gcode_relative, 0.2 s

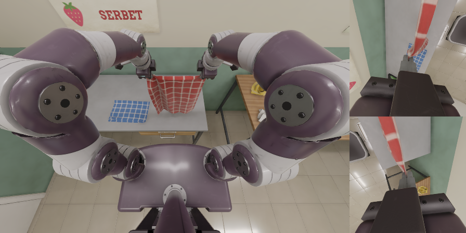R 445 -137 1323, 43 0 -90, 90 -1 43, 3. L 448 123 1323, 43 0 -90, -90 1 -43, 3. Base. Head 0 62. Camera 7 0 1728, 47 0 -88, 0 -100 0

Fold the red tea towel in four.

T1 G91 G1 X-0.4 Y0.7 Z0.4 A0.0 B0.0 C0.0 S5.4
T2 G91 G1 X-0.6 Y0.4 Z0.2 A0.0 B0.0 C0.0 S0.0
M100 (base) -59.5 1.1 0.0
